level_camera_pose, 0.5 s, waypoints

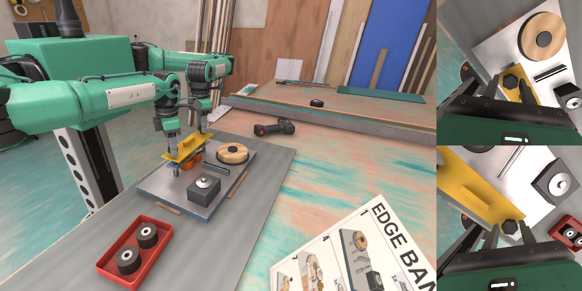R -153 366 598, 0 100 1, 38 1 -93, 45. L -65 365 756, 0 100 0, 37 0 -93, 45. Base. Camera 1317, 0 51 86, 100 1 0
R462591399500600501538501407045 L484591439500600500537500407045 B500500500

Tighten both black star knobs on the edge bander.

R462592399500600501557501418000 L484591439499600500557500418000
